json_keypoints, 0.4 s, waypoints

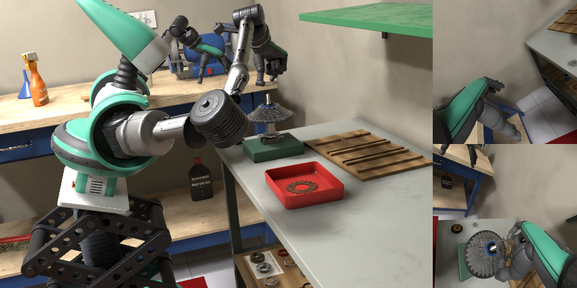R 509 -117 1025, -1 0 -100, 70 71 -1, 28, tips 16 17 107, 16 77 108, 6 45 64, -10 42 58, -22 41 52. L 453 298 984, 0 -1 -100, -100 0 0, 96, tips 15 12 123, 21 -106 124, 4 -106 125, -13 -107 122, -28 -104 102. Base. Camera 109 -1364 1315, 18 93 -32, 97 -22 -12
{"right": {"points": [510.0, -117.1, 1144.8, 492.4, -134.6, 1024.9, 526.3, -100.2, 1024.7], "thumb": [15.7, 17.4, 107.1], "index": [16.0, 76.6, 107.8], "middle": [6.2, 44.7, 64.5], "ring": [-9.8, 42.0, 57.6], "little": [-21.8, 41.3, 52.5]}, "left": {"points": [452.7, 299.1, 1104.5, 394.8, 298.1, 984.4, 510.8, 298.3, 984.5], "thumb": [15.1, 12.0, 123.1], "index": [21.1, -105.7, 124.2], "middle": [4.0, -106.2, 125.3], "ring": [-12.5, -106.9, 121.6], "little": [-28.1, -104.4, 102.2]}, "base": [0.0, 0.0, 0.000]}

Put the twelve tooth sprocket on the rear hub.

{"right": {"points": [511.9, -105.5, 1098.9, 500.3, -116.9, 978.9, 523.4, -93.5, 978.9], "thumb": [15.5, 22.3, 106.0], "index": [17.1, 71.9, 107.0], "middle": [6.2, 44.8, 64.5], "ring": [-9.9, 42.2, 57.5], "little": [-21.1, 40.4, 53.1]}, "left": {"points": [452.5, 298.7, 1104.6, 394.6, 297.7, 984.6, 510.6, 297.9, 984.7]}, "base": [-0.1, -0.1, 0.000]}
